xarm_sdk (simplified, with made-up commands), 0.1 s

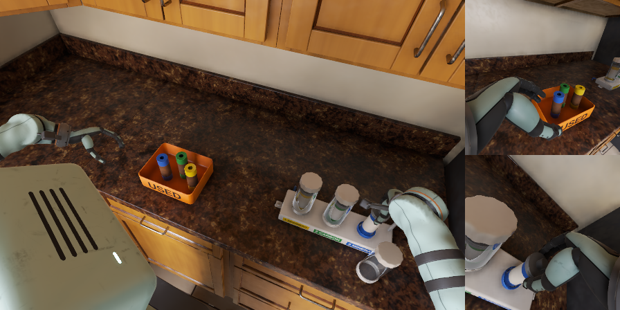R 558 -401 143, 1 3 -100, 99 -11 0, 47, tips 13 9 105, 18 69 106, 3 69 106. L 374 331 176, -3 -75 -66, -100 4 -1, 56, tips 13 -5 104, 18 -74 105, 3 -73 105. Base. Camera 78 -210 777, 57 29 -77, 46 -89 1
right.set_servo_cartesian([558.3, -401.1, 143.0, 179.8, -1.9, 83.5])
right.set_gripper_position(496)
right.move_thumb(13.0, 9.1, 104.7)
right.move_index(17.7, 68.6, 105.6)
right.move_middle(3.5, 68.9, 105.8)
left.set_servo_cartesian([374.4, 330.7, 175.7, -179.5, -48.7, -92.8])
left.set_gripper_position(591)
left.move_thumb(12.6, -5.0, 104.4)
left.move_index(18.3, -73.9, 105.4)
left.move_middle(3.4, -73.4, 105.1)
base.move(0.0, 0.0, 0.0)

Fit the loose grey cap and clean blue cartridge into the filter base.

right.set_servo_cartesian([557.7, -400.6, 149.0, 180.0, -1.3, 83.5])
right.set_gripper_position(492)
right.move_thumb(12.8, 9.9, 104.7)
right.move_index(17.8, 68.5, 105.6)
right.move_middle(3.5, 68.7, 105.8)
left.set_servo_cartesian([374.3, 330.7, 175.7, -179.5, -48.7, -92.8])
left.move_thumb(12.3, -4.3, 104.4)
left.move_index(18.3, -74.1, 105.4)
left.move_middle(3.4, -73.7, 104.8)
base.move(0.1, 0.0, 0.0)
